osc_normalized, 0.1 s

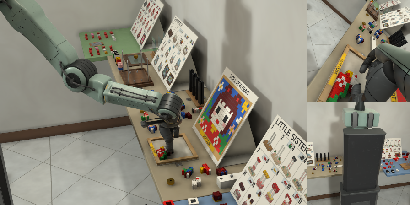R 608 -177 30, 10 1 -100, 6 100 1, 20, tips 23 29 128, 22 84 131, 8 52 89, -13 48 79. Base. Camera 364 -1698 940, 12 90 -43, 99 -15 -5

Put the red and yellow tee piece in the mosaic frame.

[0.042, -0.028, 0.004, -0.004, 0.003, -0.216, 0.66, 0.000, 0.000, 0.000, 0.000, 0.000, 0.000, 0.000, 0.000, 0.000, 0.000, 0.000, 0.000, 0.000, 0.000, 0.000]
